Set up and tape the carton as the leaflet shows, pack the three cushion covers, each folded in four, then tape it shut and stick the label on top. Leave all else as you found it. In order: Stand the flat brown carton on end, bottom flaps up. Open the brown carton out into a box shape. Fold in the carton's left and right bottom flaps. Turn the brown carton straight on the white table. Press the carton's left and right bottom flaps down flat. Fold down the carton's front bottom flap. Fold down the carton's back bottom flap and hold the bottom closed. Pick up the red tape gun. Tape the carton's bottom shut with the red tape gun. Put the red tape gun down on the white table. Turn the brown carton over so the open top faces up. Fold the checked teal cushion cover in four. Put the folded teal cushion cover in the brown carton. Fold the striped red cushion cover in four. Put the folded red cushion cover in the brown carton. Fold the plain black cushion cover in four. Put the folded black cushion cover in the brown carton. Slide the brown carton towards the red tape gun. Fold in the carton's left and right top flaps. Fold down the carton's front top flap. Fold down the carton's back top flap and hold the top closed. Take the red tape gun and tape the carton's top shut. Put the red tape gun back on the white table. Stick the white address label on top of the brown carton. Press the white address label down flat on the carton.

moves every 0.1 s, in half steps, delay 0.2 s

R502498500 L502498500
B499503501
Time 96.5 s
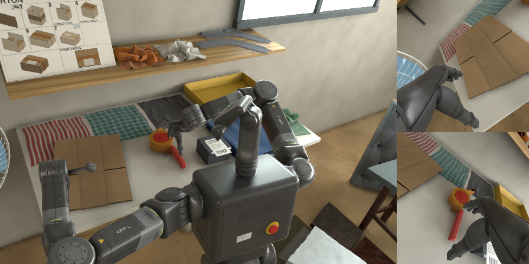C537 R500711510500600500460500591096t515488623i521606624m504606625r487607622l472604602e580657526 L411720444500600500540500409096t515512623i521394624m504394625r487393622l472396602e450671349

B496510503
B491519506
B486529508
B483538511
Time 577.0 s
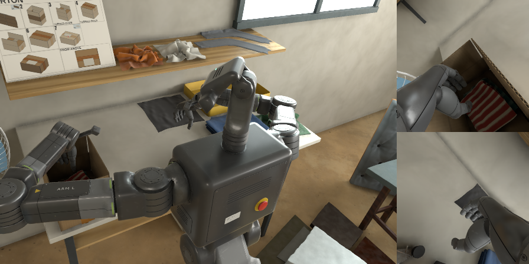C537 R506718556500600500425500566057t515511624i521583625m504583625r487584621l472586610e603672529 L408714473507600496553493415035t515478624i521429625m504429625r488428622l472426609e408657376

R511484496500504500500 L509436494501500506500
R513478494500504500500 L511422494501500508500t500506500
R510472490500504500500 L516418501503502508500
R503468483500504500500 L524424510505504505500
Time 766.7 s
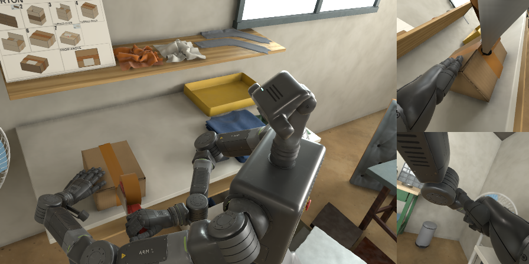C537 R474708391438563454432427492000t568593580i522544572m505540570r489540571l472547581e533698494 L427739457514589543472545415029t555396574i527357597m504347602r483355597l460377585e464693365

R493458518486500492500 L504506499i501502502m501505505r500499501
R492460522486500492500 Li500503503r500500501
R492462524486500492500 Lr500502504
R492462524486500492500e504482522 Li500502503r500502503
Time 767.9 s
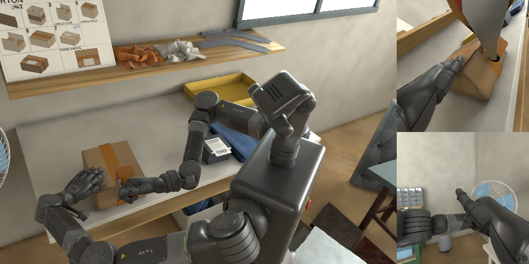C537 R467686403450550429419445519000t568593580i522544572m505540570r489540571l472547581e527657508 L427739457514589543472545415029t555396574i527357598m504347603r482355597l460377585e465693365

R486472535488500492500e520474523 Li501501500m501504504
R488476533491500494500e520484521 Li501501500
R491482526493500495500e515488514 Li501501500
R497488515497500496500e506488509 Li500501499
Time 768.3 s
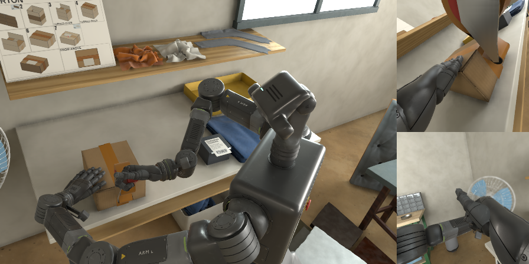C537 R464681410453544423415454526000t568593580i522544572m505540570r489540571l471547581e531652513 L427739457514589543472545415029t555396574i527357598m504347602r482355597l460377585e464693365

R501494506e500490500 Li500501499
R502496502e496490499 Li501500498
Re496490499 Li501499497
Re496490499 Li501498496
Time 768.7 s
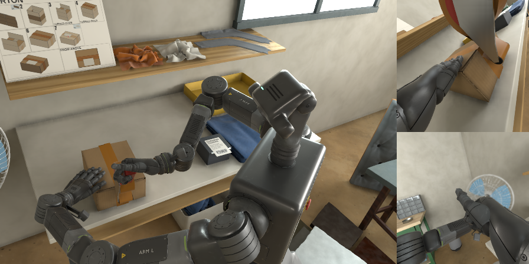C537 R463679413454542421414457527000t568593580i522544572m505540570r489540571l471547581e533651514 L427739457514589543472545415030t555396574i527357597m504347602r482355597l460377585e465693365

Re496492499 Li501498495
Re496492499 Li501497494
R502496502502500500500e498494498 Li501498495r501501501
R503496504e500494500 Li501497493
R502494510500500500500e505496503 Li500498497
R499492516498500500500e510500510 Li499502502r500502502
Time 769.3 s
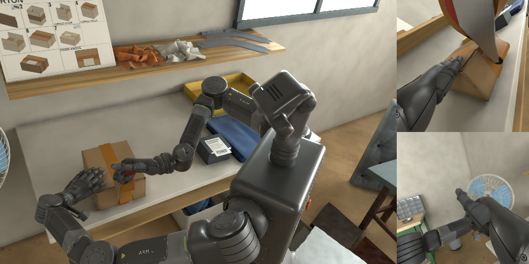C537 R463679413454541421414458528000t568593580i522544572m505540570r489540571l471547581e533651514 L427740457514590542472544415031t555396574i528355595m504346601r482354596l460377585e465693365

R496490525494500499500e518504519 Li499504505
R495488529491498497500e522506522
R492486534491498497500e522504518
R490486532491500496500e522506520 Li500500501m500505506r500502502
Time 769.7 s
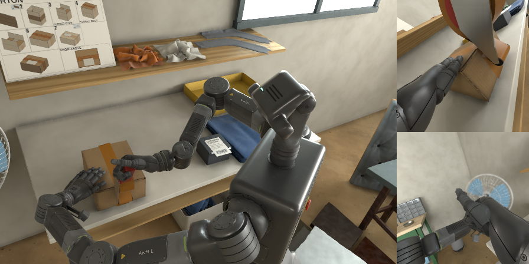C537 R462677417455536418413461530000t568593580i522544572m505540570r489541571l471547581e536654518 L427739457514590542472544415030t555396574i527356595m504346601r482355597l460377585e464693365

R488486533491500496500e519506515
R488488533491500496500e519498517 Li500501502r501502503
R486488533493500495500e514484512 Li500501501r501503504
R484492535493500495500e512482508 Li500502502m501504505r501502503
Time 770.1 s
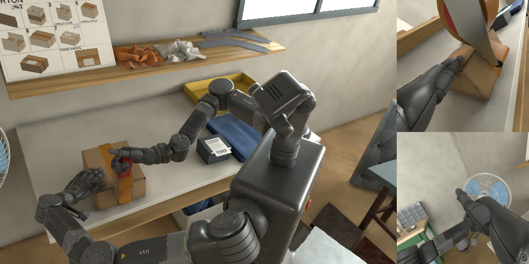C537 R459675423457531415412466533000t568593580i522544572m505540569r489540571l471547580e540656521 L427739457514590542472544415030t555396574i527355596m504346602r482355597l460377585e464693365

R485496531495500497500e509486506
R490502524500500498500l500499497e507490505 Lm501504504
R493504519r499501495e505496503 Lm501505505r501501501
R495508515502500502500e502500502 Lm501504504r501502502
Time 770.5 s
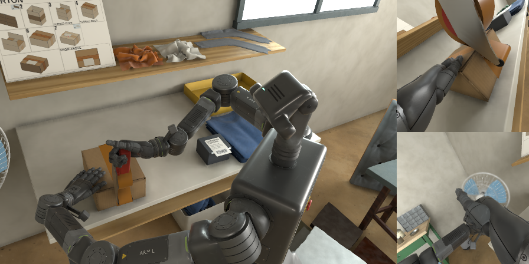C537 R457672427458527413411472535000t568593580i522544572m505540570r489540571l472547581e542652523 L427739457513590542472544415030t555396574i527356596m504346602r482355598l460377585e465693365

Re502506502 Lm501505504r501501501
Rr500501495e502506502 Li500502502r501502502
Lm502505505
Lm502504505
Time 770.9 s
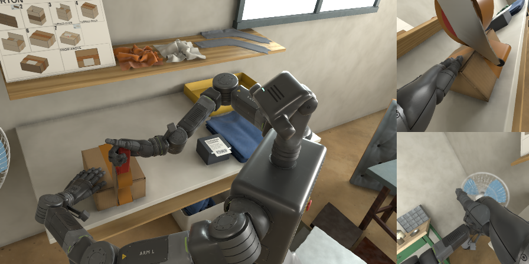C537 R457672428458526413410473535000t568593580i522544572m505540570r488540571l472547581e542652523 L427739457513590542472544415030t555396574i527356596m504347601r482355597l460377585e464693365

R499510508505500503500
R504512499509500504500 Lm502506506
R508514490511500506500 Lm502505505
R509514484514500508500 Lm502505505
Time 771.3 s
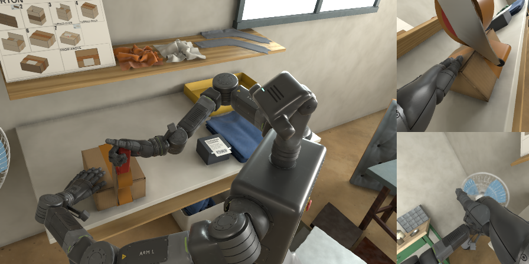C537 R457672427457526413411472535000t568593580i522544572m505540570r489540571l472547581e542652523 L427739457513590542472544415030t555396574i527356596m504347602r482355597l460377585e464693365

R511514482516500507500 Li500502502m501506506
R513514481516500507500
R515512481516500507500e485492484 Li499502503m501505506
R515512479516500507500e485492486 Lr500502502
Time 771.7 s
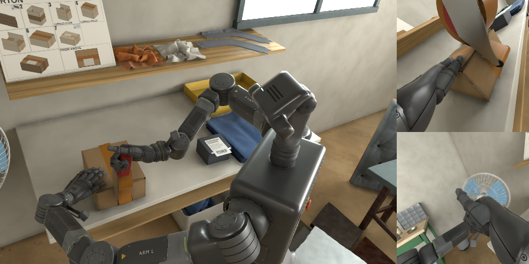C537 R459675423456531416412467534000t568594580i522544572m505540570r489540571l471547581e540651521 L427739457514590542472545415030t556396574i527357596m505347602r483355597l460377585e464693365

R515512479516498507500e485492484 Lm501506507
R515514479515498505500e482488481 Li499502502m501505506
R513514481515500505500e482488481 Li499501501
R508516490516500507500e487492486 Li499501502r500502502
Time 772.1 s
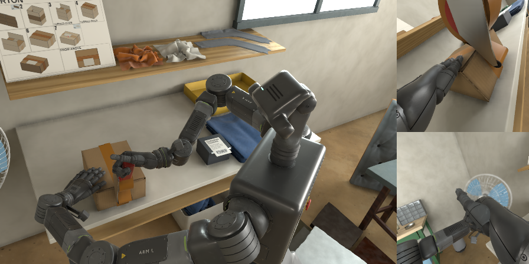C537 R461678419455536418413460530000t568594580i522544572m505540569r488540571l471547580e537651518 L427739457514589543472545415030t555396574i527356597m505347602r483356598l460377585e465693365

R506514497516500507500e492492491 Li499502502
R503508504511500504500e497496494 Li499501502r500502503
Re502496502 Li499502502m501506505r500502503
Re502494502 Li500502501r500502502
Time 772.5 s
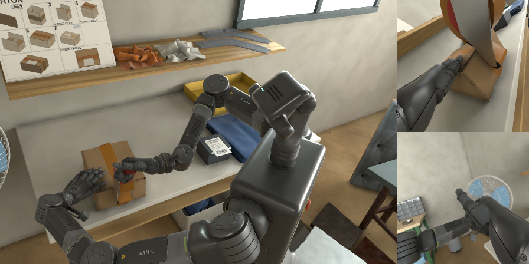C537 R463682416454540421415455527000t568594580i522544572m505540569r489540571l471547581e534651515 L427739457514589543472545415030t555396574i526356597m504347602r482355598l460377585e465693365

Re500492498 Li500501501m501505505
Li500502502m501505505r500501502
hold
R499502506
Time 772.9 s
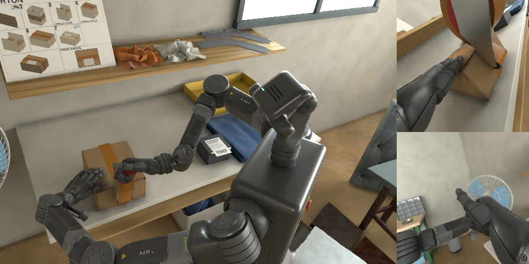C537 R463682416454540421415455527000t568594580i522544572m505540570r489540571l471547581e534650515 L427739457513590542472545415030t555396574i527356596m504347602r482355597l460377585e464693365

R504506499511500504500 Lm501506506r501504505
R507512493513500506500 Lr501505505
R506514491514500508500 Lm501506506r500501501
R507516493516500507500 Lm501506507r500504503
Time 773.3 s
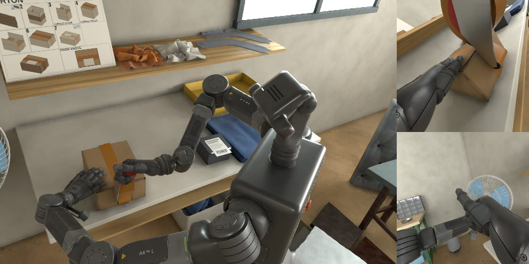C537 R463683414453542422416453526000t568594580i522544572m505540570r489540571l471547581e533650514 L427739457513589543472545415029t555396574i527357597m504348602r483356599l460377585e464693365

R507518495515500505500e489496486 Lr500502501
R506516497513498506500e495500493 Lm501505506r500501500
R502510502e497498496 Lm501504505r500501501
Re497492494 Lr500500501
